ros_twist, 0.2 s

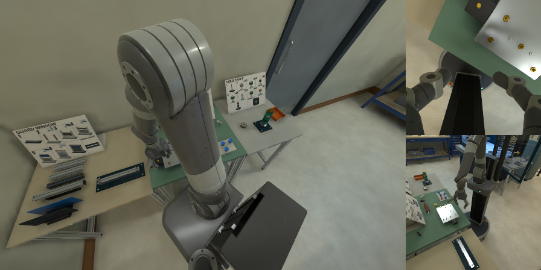R 393 20 193, 0 0 -100, 11 -99 0, 60, tips 0 -45 176, 30 125 157, 0 39 178, -30 125 157. Base. Head -45 53. Camera -8 104 883, 42 -43 -80, -71 -70 0

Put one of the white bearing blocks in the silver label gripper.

twist: {linear: {x: -0.026, y: -0.171, z: -0.077}, angular: {x: 0.00, y: -0.02, z: -1.63}}
gripper: {position: 0.060}
thumb: {thumb_x: 0.000, thumb_y: 0.011, thumb_z: -0.001}
index: {index_x: 0.000, index_y: 0.000, index_z: 0.000}
middle: {middle_x: 0.000, middle_y: 0.025, middle_z: 0.002}
ring: {ring_x: 0.000, ring_y: 0.000, ring_z: 0.000}
cmd_vel: {linear: {x: 0.000, y: 0.000}, angular: {z: 0.00}}
head: {pan: 0.00, tilt: 0.00}
